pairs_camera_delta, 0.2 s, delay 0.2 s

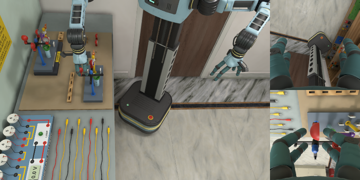R -271 -103 1183, -2 63 77, -7 -77 63, 33, tips 19 -25 131, 19 25 131, -19 24 131, -19 -24 131. L 459 -83 1146, -9 60 79, -94 21 -26, 112, tips 19 66 131, 19 -66 131, -19 -66 131, -19 66 131. Base. Camera 1139, 8 -61 -79

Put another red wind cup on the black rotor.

R: position x=-1 y=-54 z=-9 rotation rx=+1.0 ry=-3.6 rz=-5.5 grip=+1 thumb thumb_x=+0 thumb_y=+0 thumb_z=+0 index index_x=+0 index_y=+0 index_z=+0 middle middle_x=+0 middle_y=+0 middle_z=+0 ring ring_x=+0 ring_y=+0 ring_z=+0 | L: position x=+0 y=+0 z=+0 | base forward=+0 left=+0 turn_left=+0.0
